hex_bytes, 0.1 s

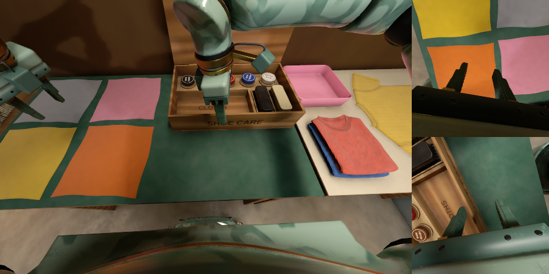R 46 277 243, 21 98 -4, -16 0 -99, 57. L -391 255 236, -21 98 6, 30 1 95, 50. Base. Head -3 60. Camera 1196, 0 87 50, 100 0 0

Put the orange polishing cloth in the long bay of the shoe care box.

7818597DC8297EE74473F8008008008008008008C5800800800800800
